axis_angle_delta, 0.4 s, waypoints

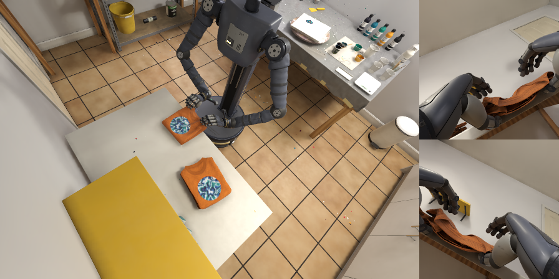R 448 -6 26, 97 12 -21, 21 3 98, 47, tips 15 15 124, 21 76 125, 4 77 125, -12 76 121, -27 76 109. L 468 116 25, 84 -50 -21, -18 11 -98, 54, tips 15 -9 125, 21 -77 125, 4 -77 126, -13 -78 122, -28 -80 109. Base. Camera 1002 461 1040, -42 -21 -89, -65 74 13

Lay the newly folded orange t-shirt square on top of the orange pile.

right position: -0.2 0.0 -0.6; gripper: 3.3; thumb: 0.0 0.6 0.0; index: 0.0 -0.7 0.0; middle: 0.0 -0.8 0.0; ring: 0.0 -0.7 0.0; little: 0.0 -0.8 0.0
left position: -0.2 0.0 -0.6; gripper: 3.9; thumb: 0.0 -0.7 0.0; index: 0.0 0.8 0.0; middle: 0.0 0.9 0.0; ring: 0.0 0.8 0.0; little: 0.0 0.8 0.0
base: 0.0 0.0 0.0
